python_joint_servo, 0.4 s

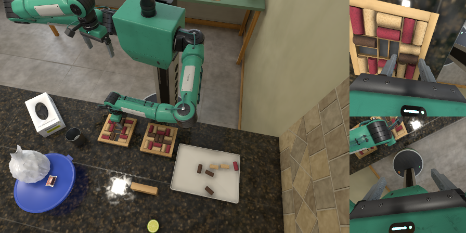R joints 123 34 -75 118 -49 104 -80, 355 -100 435, 0 0 -100, -10 -99 0, 110. L joints 84 17 -99 105 80 -80 9, 484 -23 37, 1 -1 -100, -99 -16 -1, 53. Torso joints 708. Base. Camera 886 453 1049, -47 -17 -87, -36 93 0
right.servo_j([2.139, 0.589, -1.303, 2.065, -0.859, 1.811, -1.405])
right.gripper.move(0.110)
left.servo_j([1.460, 0.288, -1.731, 1.835, 1.401, -1.403, 0.157])
left.gripper.move(0.053)
torso.move(0.708)
base.move(0.000, 0.000, 0.000)

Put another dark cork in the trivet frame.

left.servo_j([1.478, 0.297, -1.714, 1.850, 1.421, -1.420, 0.157])
